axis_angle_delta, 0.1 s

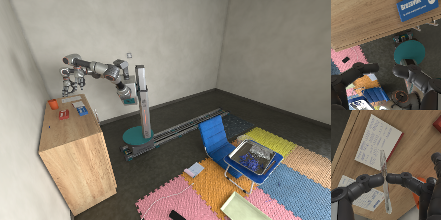R 655 41 953, 0 1 -100, 49 87 0, 1, tips 0 -12 129, 23 79 145, 0 8 131, -23 79 145. L 405 362 1109, 0 0 -100, 0 -100 0, 19, tips 0 20 129, 23 -102 129, 0 -17 131, -23 -102 129. Base. Camera -71 1703 1501, -17 -87 -46, -98 20 -2

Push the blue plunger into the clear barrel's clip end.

right position: -0.1 -0.2 0.0; rotation: 0.21 0.13 0.97 1.0; gripper: 0.0; thumb: 0.0 1.1 -0.8; index: 0.0 0.0 0.0; middle: 0.0 -1.9 -1.4; ring: 0.0 0.0 -0.1
left position: 0.0 -0.1 0.0; gripper: 1.9; thumb: 0.0 0.0 0.0; index: 0.0 -0.1 0.0; middle: 0.0 0.0 0.0; ring: 0.0 -0.1 0.0
base: 0.0 0.0 0.0
